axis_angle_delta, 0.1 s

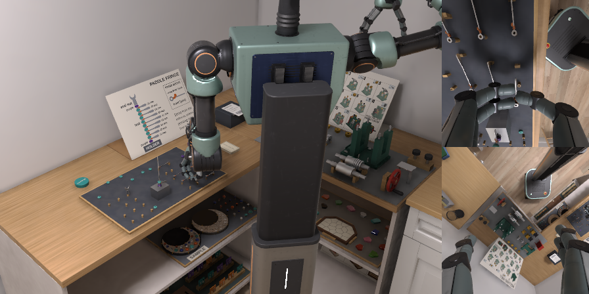R 285 -396 1471, 0 0 -100, 0 100 0, 126, tips 0 -75 146, 12 74 147, -12 74 147. L 346 274 872, -6 17 -98, -85 -52 -4, 0, tips 0 9 129, 12 -7 131, -12 -8 130. Base. Camera -1352 357 2066, 85 -10 -52, -12 -99 0

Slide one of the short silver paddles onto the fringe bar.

right position: 0.0 0.1 0.0
left position: -0.6 2.1 4.5; rotation: 0.12 0.10 -0.99 0.5; gripper: 0.0; thumb: 0.0 -0.3 -0.2; index: 0.0 0.2 -0.1; middle: 0.0 0.2 -0.1
base: 0.0 0.0 0.0
